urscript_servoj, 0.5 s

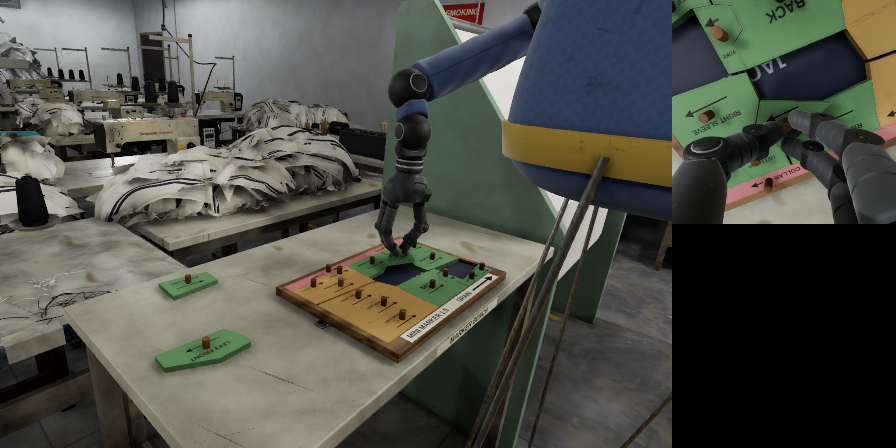R joints 73 57 -108 123 -66 -24 93, 502 -300 60, -1 3 -100, 51 86 2, 1, tips 0 -12 176, 15 14 178, -15 8 177. Torso joints 901. Base. Camera 47 505 427, 59 -73 -33, -76 -64 5
servoj([1.2737, 0.9990, -1.8808, 2.1548, -1.1508, -0.4196, 1.6221])
rq_move(254)
set_thumb([0.000, -0.012, 0.176])
set_index([0.015, 0.014, 0.178])
set_middle([-0.015, 0.008, 0.177])
set_torso([0.901])
set_base([0.000, 0.000, 0.0000])

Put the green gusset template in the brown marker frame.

servoj([1.2545, 1.0001, -1.8811, 2.1425, -1.1274, -0.4324, 1.6095])
rq_move(255)
set_thumb([0.000, -0.010, 0.175])
set_index([0.015, 0.009, 0.177])
